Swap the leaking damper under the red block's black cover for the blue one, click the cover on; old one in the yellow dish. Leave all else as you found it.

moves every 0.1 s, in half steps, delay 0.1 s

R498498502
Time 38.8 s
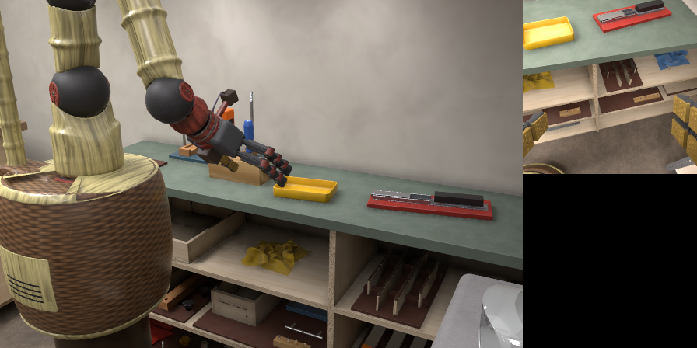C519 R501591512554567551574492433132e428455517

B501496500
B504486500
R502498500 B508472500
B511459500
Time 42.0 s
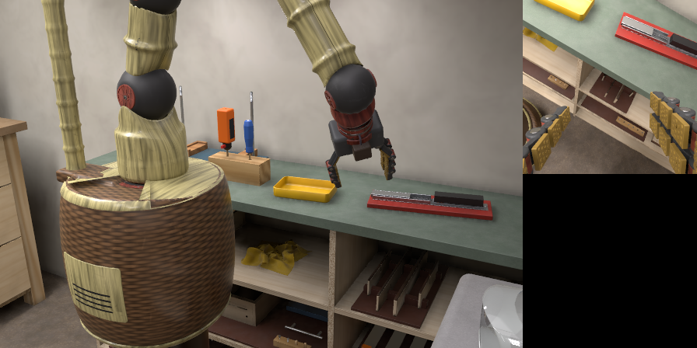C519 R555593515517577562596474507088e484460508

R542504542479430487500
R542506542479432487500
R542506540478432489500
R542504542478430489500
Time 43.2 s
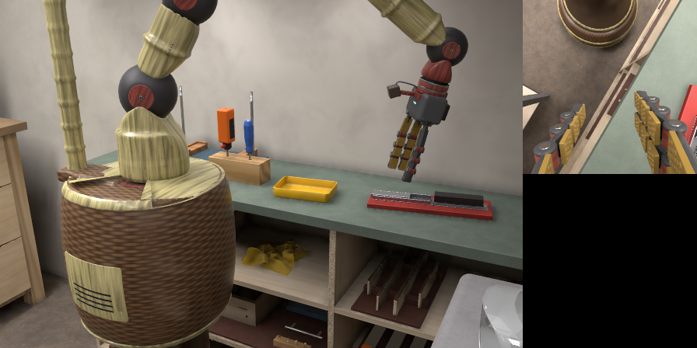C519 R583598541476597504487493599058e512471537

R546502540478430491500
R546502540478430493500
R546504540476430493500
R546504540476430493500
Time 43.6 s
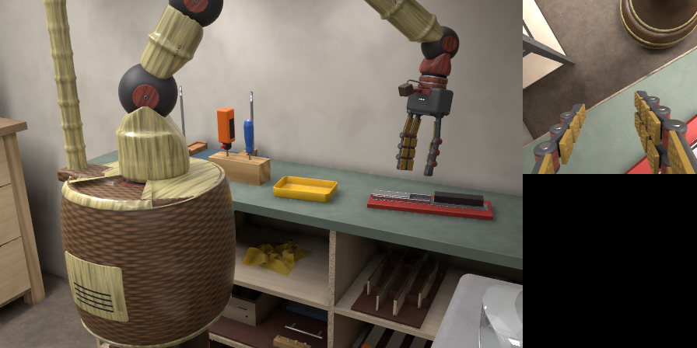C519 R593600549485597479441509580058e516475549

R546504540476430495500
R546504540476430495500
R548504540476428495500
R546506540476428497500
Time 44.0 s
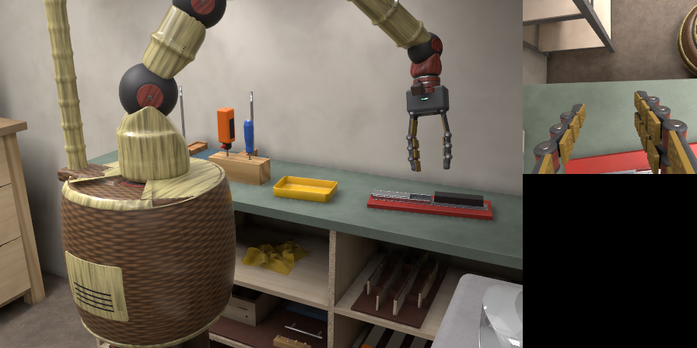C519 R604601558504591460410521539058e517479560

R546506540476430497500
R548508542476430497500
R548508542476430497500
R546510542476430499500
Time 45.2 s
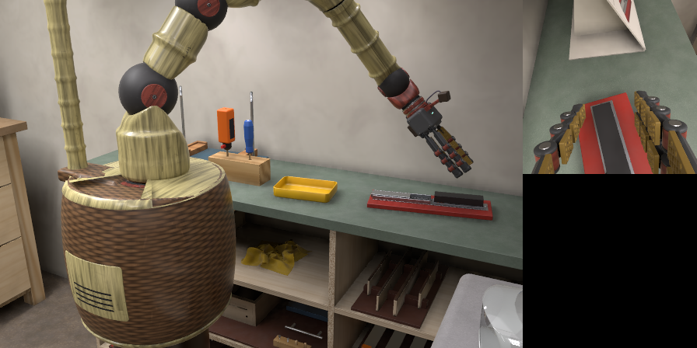C519 R631611583562572469451505413058e519488573

R504516502494476502500
R500510498496484500500
R498506498498490500500
hold
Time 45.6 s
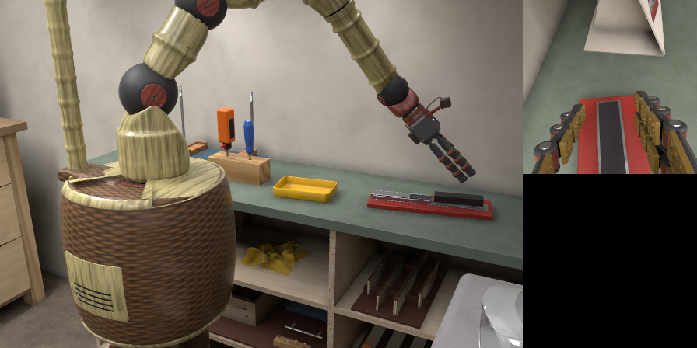C519 R633615584566571476465500406058e520490572

R496498498500498500500
R496498498
hold
hold
hold
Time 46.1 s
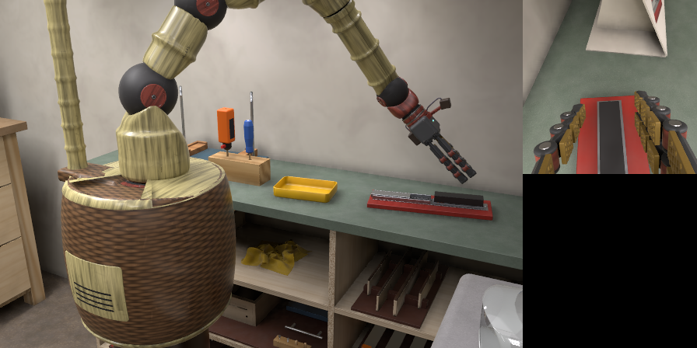C519 R633615584567571477467500406058e520490572

hold
R494494498
hold
R494494498
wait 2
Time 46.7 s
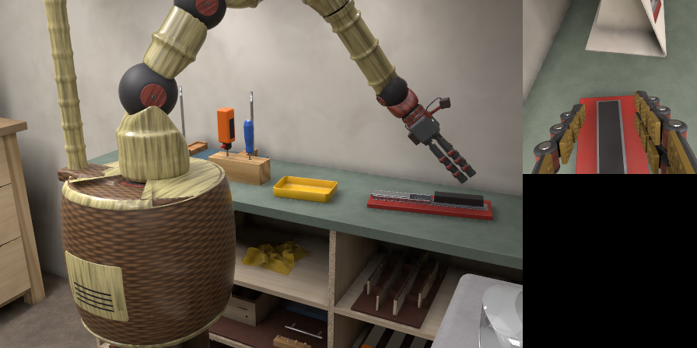C519 R632615584567571477467500406058e519490572

R490506504500500500496
R484520509500498500500
R486542509
R492554506500496498500
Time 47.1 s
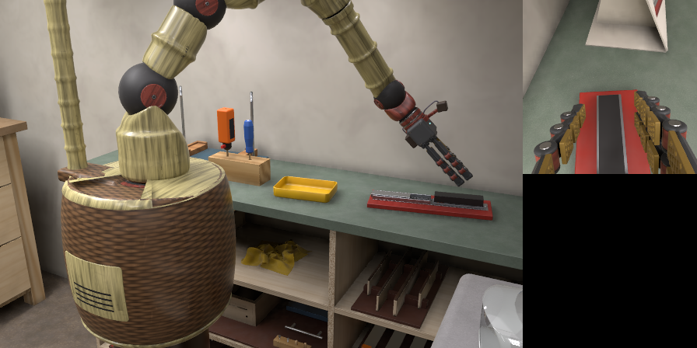C519 R631618585567571477467500405056e519491572

R494556500
R496542500
R498526500
R496518500500500500500
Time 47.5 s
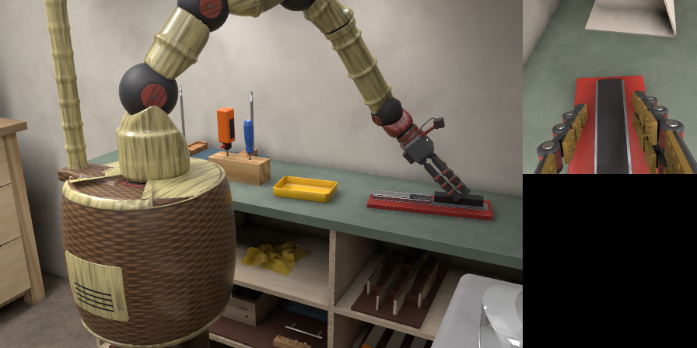C519 R631629585567571478469500405054e522498574

hold
R498498500
hold
R496496498500500500460
R496496498500500500460
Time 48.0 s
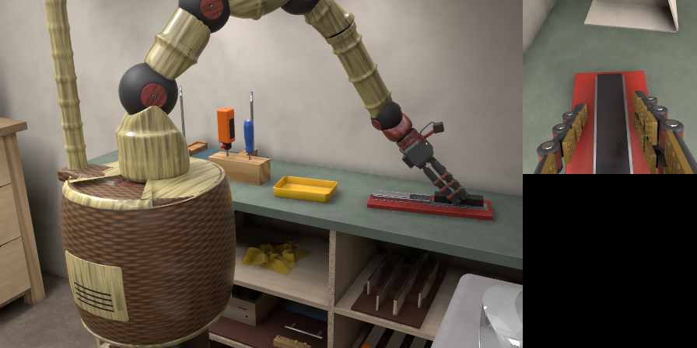C519 R630631585567571478469500405054e523500574

R498496498500500500460
R498496500
R498496500500500500460
R496496500500500500460
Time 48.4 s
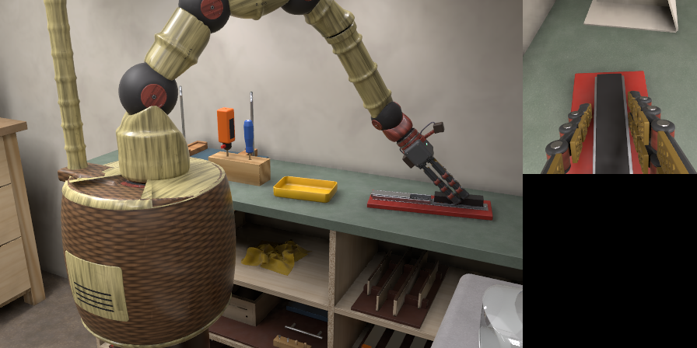C519 R630631585567571478469500405035e523500574

R496496500500500500465
hold
hold
hold
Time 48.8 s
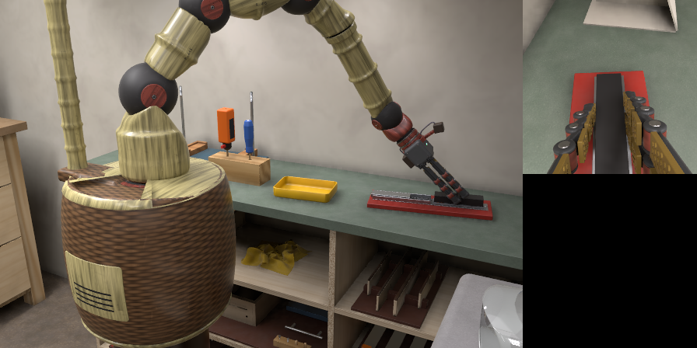C519 R630631585567571478469500405033e523500574

hold
hold
R498484500
R498472500
R496454500
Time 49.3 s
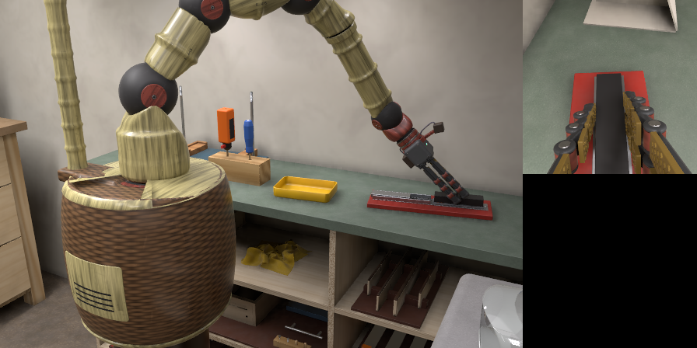C519 R630631585567571478469500405032e523500574

R494448496
R491454482
R488460461
R477474435
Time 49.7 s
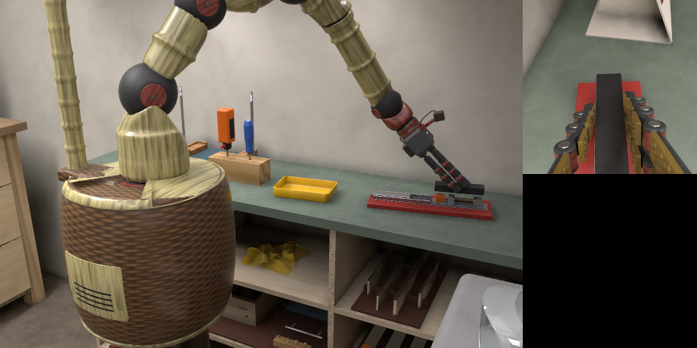C519 R630622583567571478469500405032e519492571

R470486415
R466508408e496492456
R470522417e506504462
R479538443
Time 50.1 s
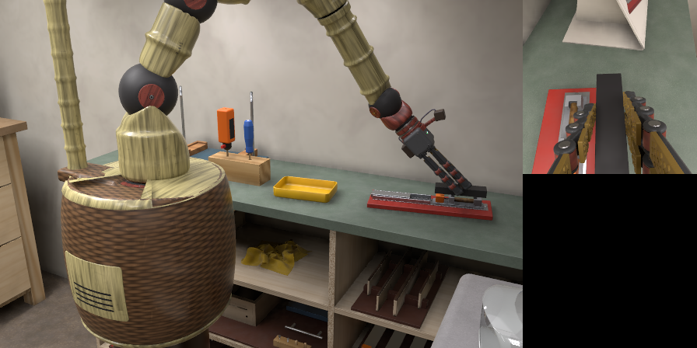C519 R625620569567571478469500405032e517489564

R486544467
R493536488
R494522494
hold
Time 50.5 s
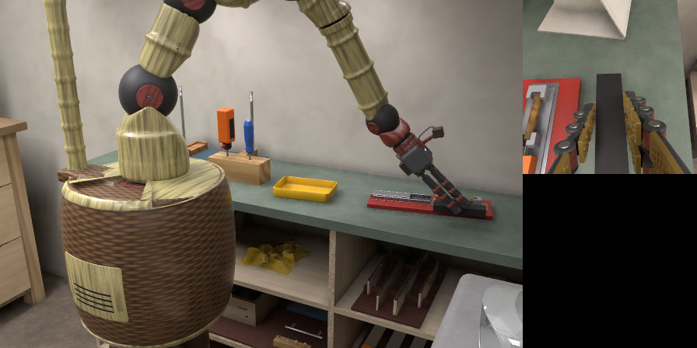C519 R622630560567571478469500405032e519494560

R496498498
hold
hold
R498508500
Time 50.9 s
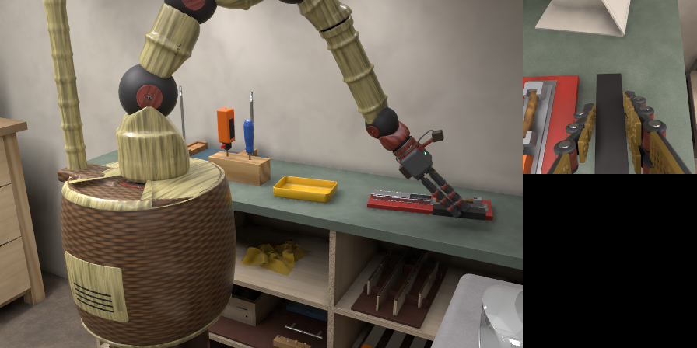C519 R622630560567571478469500405032e519494560

R498518500
R496524498500500498500
R498520500
R496518500
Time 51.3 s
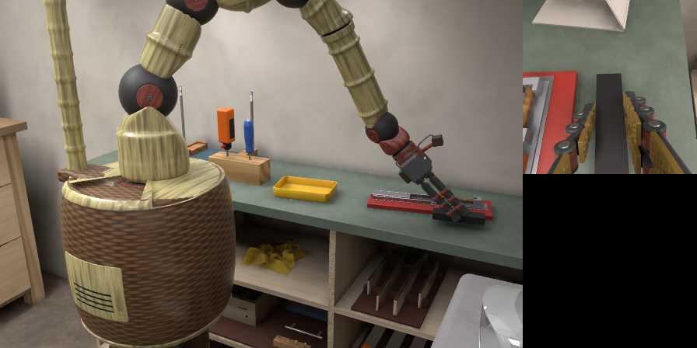C519 R622634560567571478469500405032e521498560

R496514500500500500520
hold
hold
R498498498
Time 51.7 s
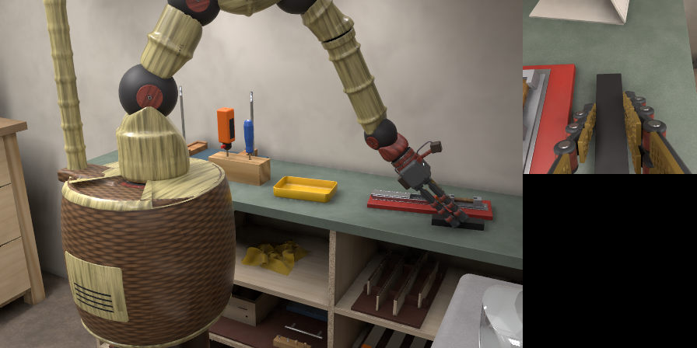C519 R622637560567571477469500405032e521500561

hold
hold
hold
hold
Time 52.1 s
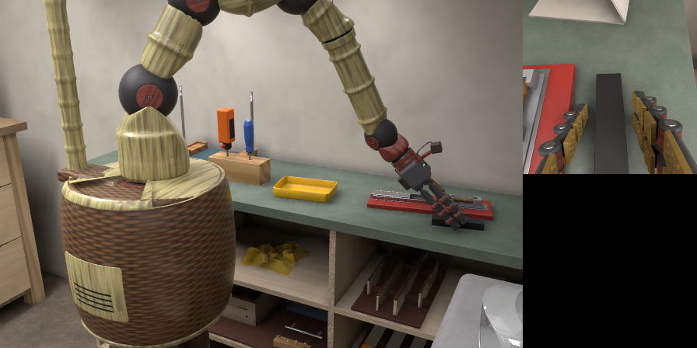C519 R622637560567571477469500405052e521500561

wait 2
R498480500
R498464500
R498444500502500504500
R496440500503500512474
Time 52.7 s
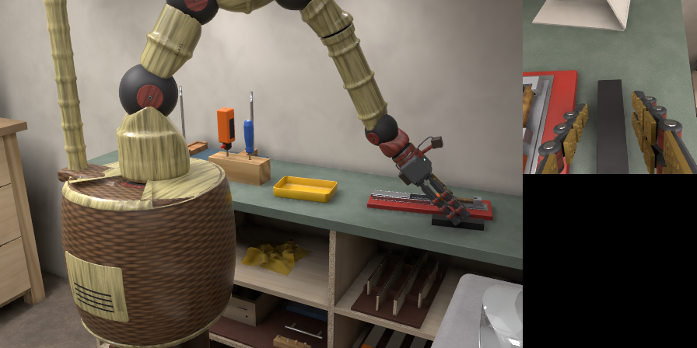C519 R622633560567571478469500405052e520497560

R504442506505500518500
R506456510507500524500
R507468516509500526500
R509474520509500524500
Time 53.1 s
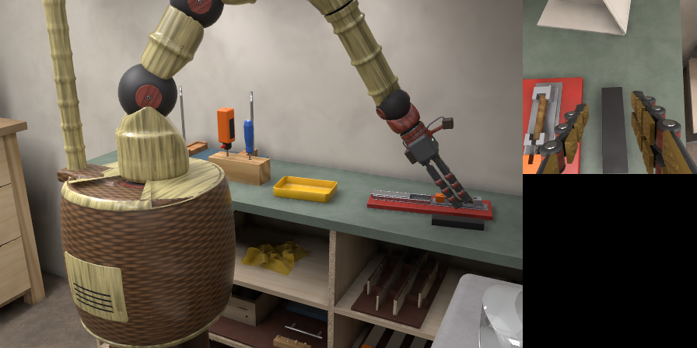C519 R623623562557580480468499405048e520486559

R509480522509500522500
R509484522507500522500
R511488527509500524500
R516490535511500529500
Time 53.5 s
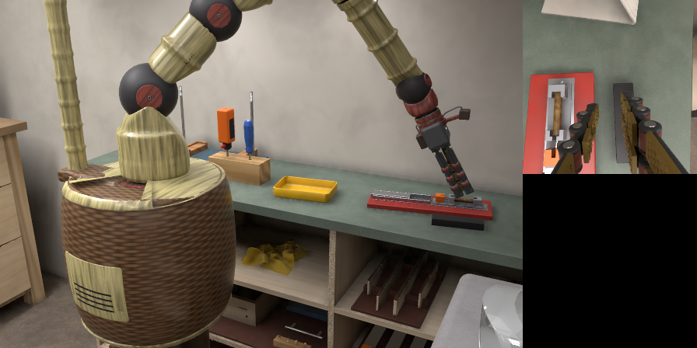C519 R626619567541590485468499405026e525483559

R520494541512500533500
R522498545514498537500
R522504547514498537500
R520508543512500535500
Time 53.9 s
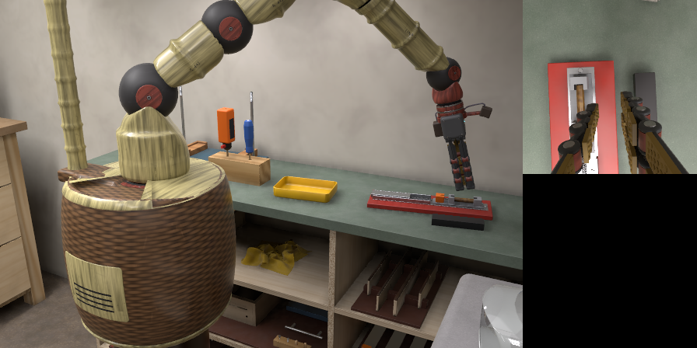C519 R631619575521597492468499405026e530490560

R516514539511500531500
R513522531509500522500
R509526522507500514500
R504522510
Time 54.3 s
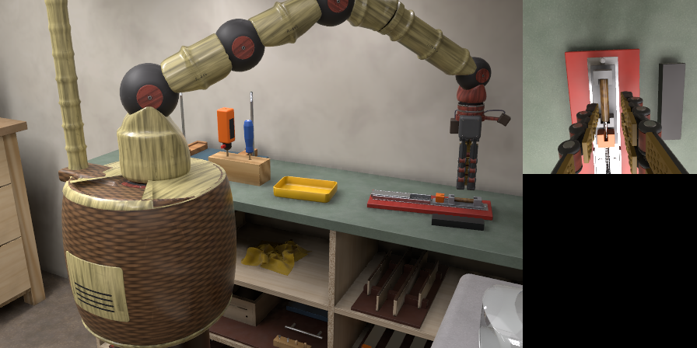C519 R635624583501600499468499405026e541510562

R500514502
hold
R496500500
hold
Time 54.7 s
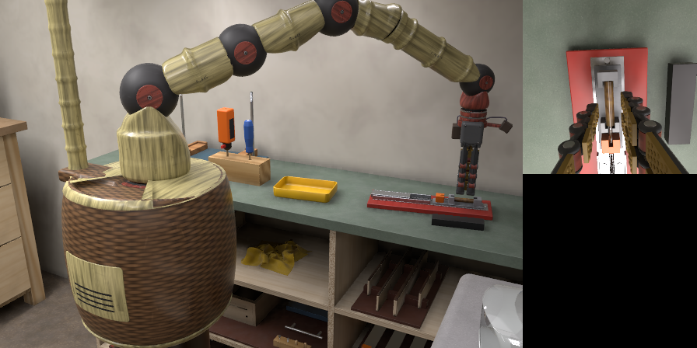C519 R635626583500600500468500405026e542512562

hold
hold
hold
R496506500
R496516502
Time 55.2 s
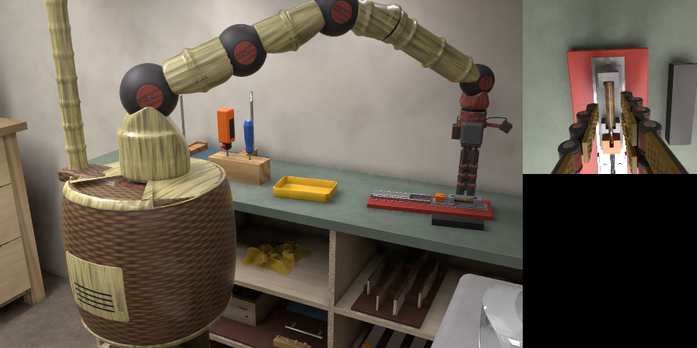C519 R635627583500600500468500405026e542512562

R494524502
R496522500
R496520498
R498514498
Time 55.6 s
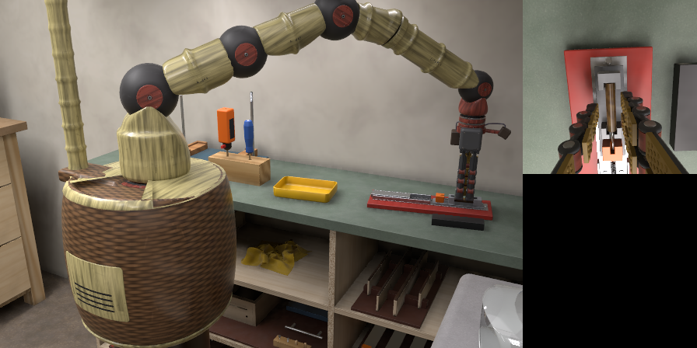C519 R635632584500600500468500405026e543515562

hold
R496498500
hold
R496496500500500500474
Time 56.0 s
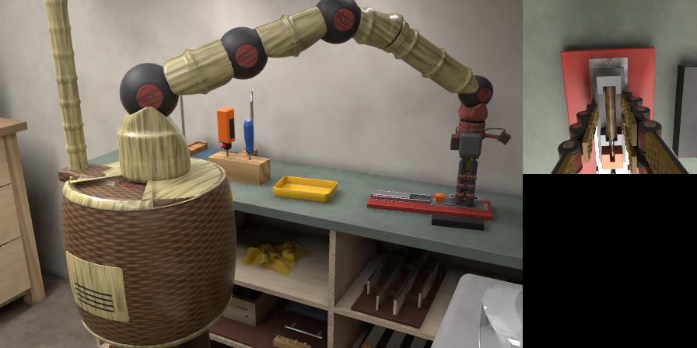C519 R635634584500600500468500405026e543516562

hold
hold
hold
hold
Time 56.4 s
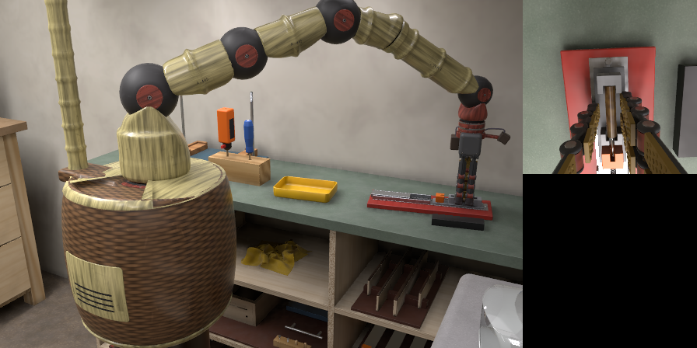C519 R635634584500600500468500405021e543516562

hold
hold
hold
hold
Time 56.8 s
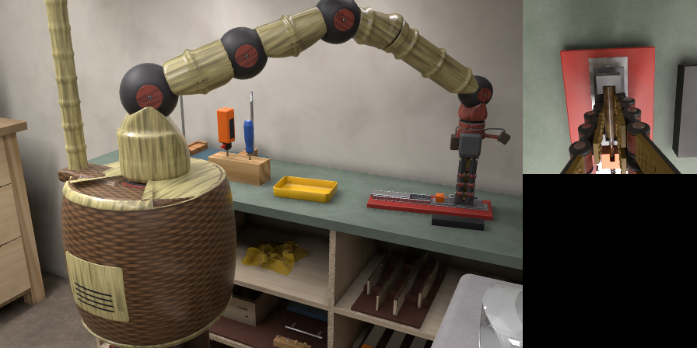C519 R635634584500600500468500405011e543516562

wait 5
R498494500
hold
hold
R496478500
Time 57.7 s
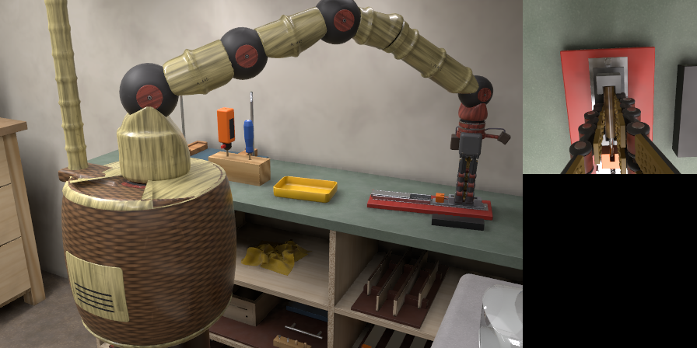C519 R635634584500600500468500405010e543516562

R496460502
R490436510500500496500
R477426519498500492500
R456430538495500480500
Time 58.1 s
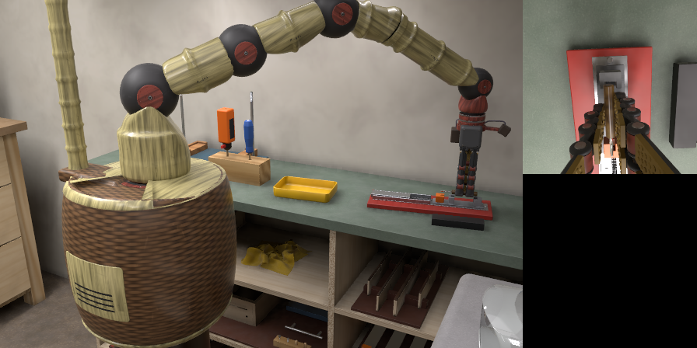C519 R635627585501600500468500405010e541511562

R437444557491502470500
R425460573492502464500
R422468576494502462500
R425478571496502464500
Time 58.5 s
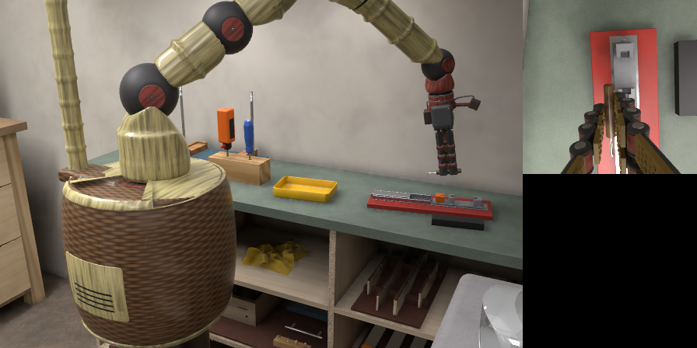C519 R622615597524597495468503405010e523484572

R429482563497502468500
R433484555501502472500
R436486547503502474500
R438488543503502474500
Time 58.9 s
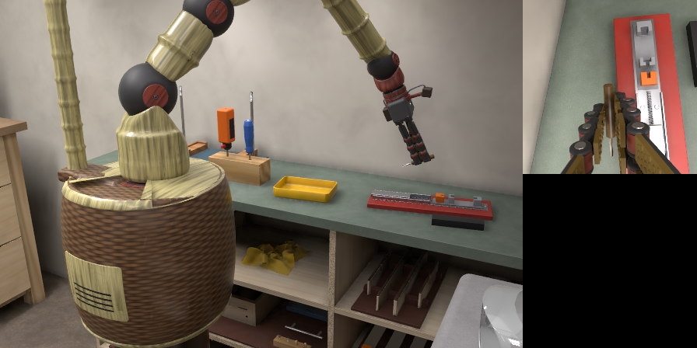C519 R608612610545589494468510406010e510475579

R432490541505500474500
R424492539507500476500
R414494532509500486500
R411496526508500504500
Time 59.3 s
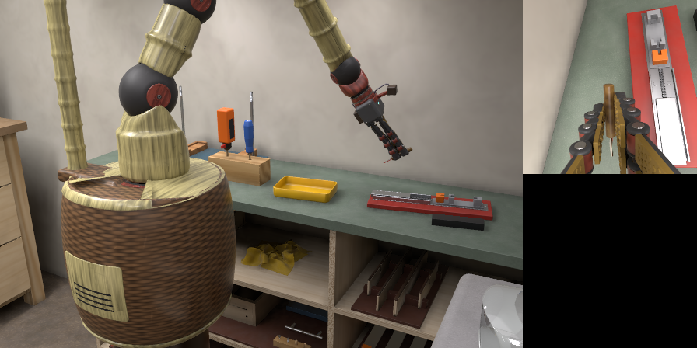C519 R595611617558581496470517406010e501473582

R409500518507502522500
R409504510507502532500
R410508506506502536500
R410510498504502538500
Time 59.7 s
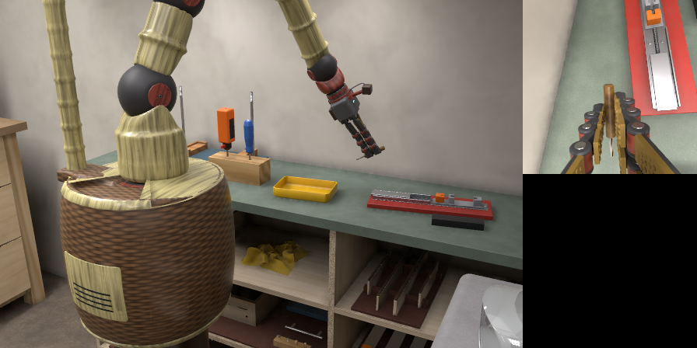C519 R577611621550587500467519407010e494467582

R408510494502502538500
R402512491502502538500
R396514491502502540500
R398518491502500540500
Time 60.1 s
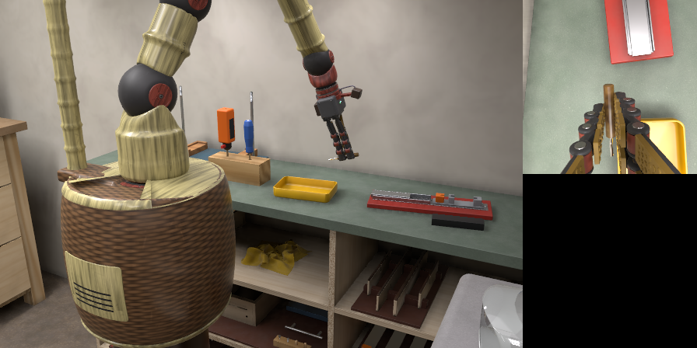C519 R558614620527596501462512408010e491462581

R408522494500500536500
R424528492499500528500
R438532493499500520500
R458528496
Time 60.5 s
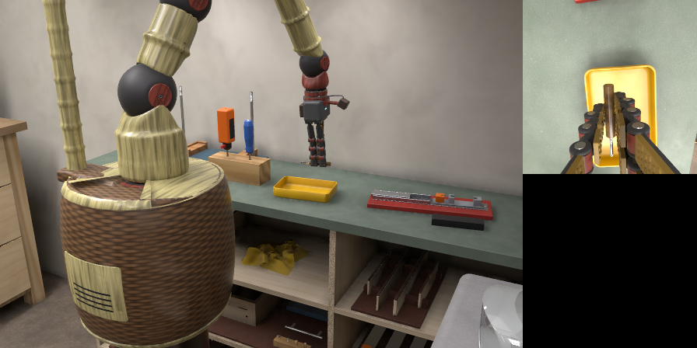C519 R538620618503600500460501408010e492463582

R478520497
R492510500
R496504498
R498500500
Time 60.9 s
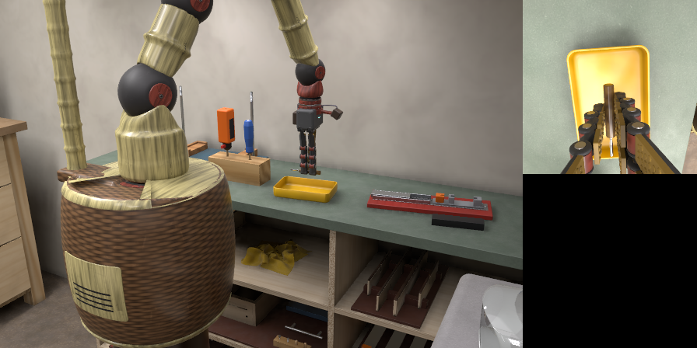C519 R534624618500600500460500408010e493465583

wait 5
R498498498
hold
hold
hold
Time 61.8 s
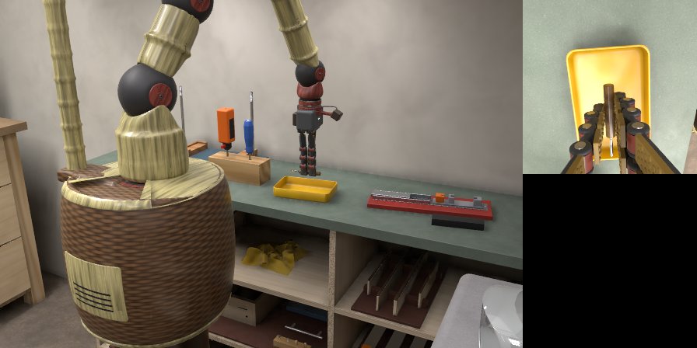C519 R534624618500600500460500408010e493465584

R498508498
R498520498
R498538498
R500544500
R498542500
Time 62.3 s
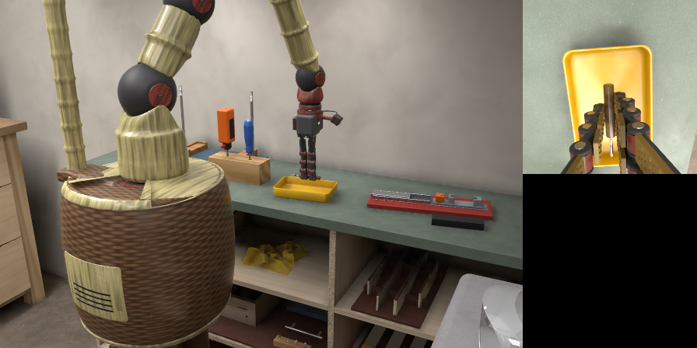C519 R534629618500600500460500408010e496468586

R498530500
R496520498
R498514498500500500519
R498506498
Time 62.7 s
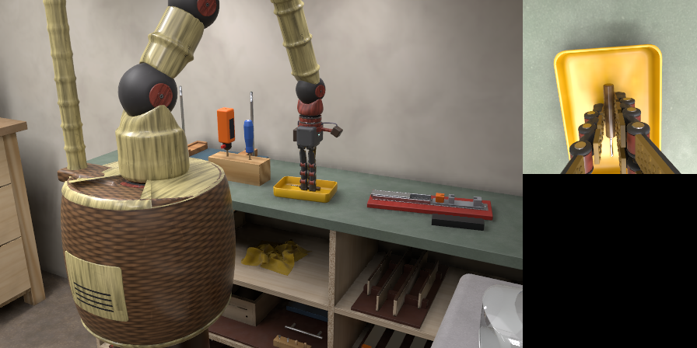C519 R534636618500600500460500408010e500473589

hold
hold
hold
hold
